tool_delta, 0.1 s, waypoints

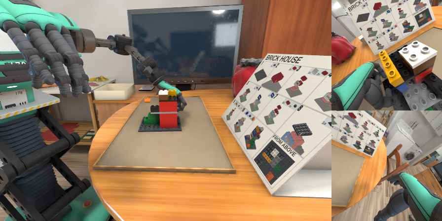R -182 48 273, 0 100 0, 91 0 -43, 96, tips 15 -12 123, 21 106 124, 4 107 126, -13 107 122, -28 104 102. L 21 249 654, -2 99 -16, -100 -1 5, 19, tips 17 -23 106, 17 -70 107, 7 -44 69, -10 -40 61, -22 -39 55. Base. Camera 287, -1 34 94, 100 3 0

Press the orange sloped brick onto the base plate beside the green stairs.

R500500500500500500500t500500500m500500500r500500500 L499502488500500500504t499503500i499497500m499500504r500500504l500499503 B500501500
